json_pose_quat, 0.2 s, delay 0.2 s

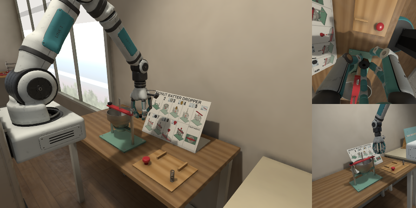R 534 37 230, 0 0 -100, -73 68 0, 26, tips 0 -18 148, 35 -12 150, 11 18 148, -15 19 148, -35 -11 150. Base. Camera -89 -682 609, 68 66 -32, 70 -72 -1
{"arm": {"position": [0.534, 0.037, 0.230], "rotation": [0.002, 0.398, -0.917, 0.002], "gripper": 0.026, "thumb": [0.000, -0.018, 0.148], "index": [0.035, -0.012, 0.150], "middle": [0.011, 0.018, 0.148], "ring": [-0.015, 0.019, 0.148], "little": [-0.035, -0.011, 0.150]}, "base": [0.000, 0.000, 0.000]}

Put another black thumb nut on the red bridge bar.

{"arm": {"position": [0.540, 0.105, 0.270], "rotation": [0.003, 0.675, -0.738, -0.001], "gripper": 0.011, "thumb": [0.000, -0.011, 0.143], "index": [0.025, -0.009, 0.149], "middle": [0.006, 0.008, 0.143], "ring": [-0.012, 0.016, 0.146], "little": [-0.026, -0.009, 0.149]}}
